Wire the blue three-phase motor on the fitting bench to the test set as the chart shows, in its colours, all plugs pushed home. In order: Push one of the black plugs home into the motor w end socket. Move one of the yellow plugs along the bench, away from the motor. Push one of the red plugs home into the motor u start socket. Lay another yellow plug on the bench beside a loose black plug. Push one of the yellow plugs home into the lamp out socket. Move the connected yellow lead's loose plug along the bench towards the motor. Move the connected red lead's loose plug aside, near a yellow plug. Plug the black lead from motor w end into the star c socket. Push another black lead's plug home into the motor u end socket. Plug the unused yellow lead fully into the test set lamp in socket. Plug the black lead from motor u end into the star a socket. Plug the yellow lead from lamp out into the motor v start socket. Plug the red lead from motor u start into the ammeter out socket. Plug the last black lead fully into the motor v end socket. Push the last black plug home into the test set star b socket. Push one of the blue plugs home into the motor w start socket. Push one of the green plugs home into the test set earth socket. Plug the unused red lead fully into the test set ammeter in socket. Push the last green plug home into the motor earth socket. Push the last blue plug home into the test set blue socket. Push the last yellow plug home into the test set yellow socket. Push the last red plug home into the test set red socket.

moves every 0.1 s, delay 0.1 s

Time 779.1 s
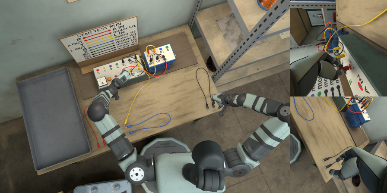C577 R602825313518594472446534577017t512519604i513560605m506536562r492534555e636712279 L464832364476571566410510457001t511471604i513452606m505462552r492464547e449741287

hold
L500501498
hold
hold
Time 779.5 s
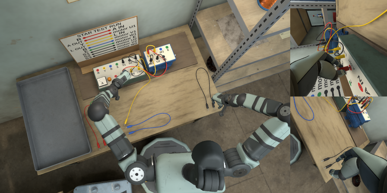C577 R602825313518594472446534577017t512519604i513560605m506536562r492534555e636712279 L465832363476571566410510456001t511471604i513453606m505462552r492464547e449741287

L500500499t504481493i504520491
L500499499t502491498i502509497
L500495500499504504500t500501500i500499500
L499490502498507507500
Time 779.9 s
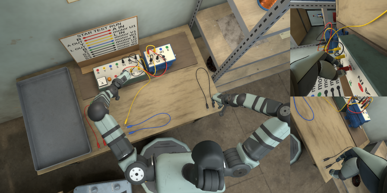C577 R602825313518594472446534577017t512519604i513560605m506536562r492534555e636712279 L465832363476571566410509457002t511472605i514452606m505462552r492464547e449741287

L499489503499505505500
L500491501t499500500i499500500
L500495500t500501500i500499500
Lt500505500i499494500m500500501r500501501
